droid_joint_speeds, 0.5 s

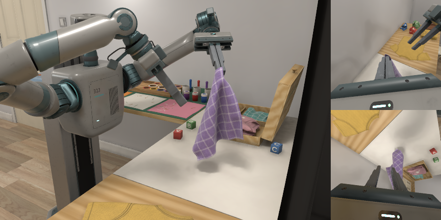R joints 130 53 -96 108 -69 71 18, 600 -201 303, 44 40 -80, -66 75 0, 40. L joints 123 34 -92 102 -79 48 23, 652 -21 355, 50 -66 -56, -80 -60 -1, 2. Torso joints 466. Base. Camera 980 -897 549, -49 80 -33, 85 52 -1

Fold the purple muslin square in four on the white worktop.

[-0.27, 0.35, 0.00, 0.58, -0.64, -0.73, 0.37, 0.69, 0.01, -0.15, 0.13, -0.38, 0.38, 0.39, -0.48, 1.00, 0.000, 0.000, 0.000, 0.000]
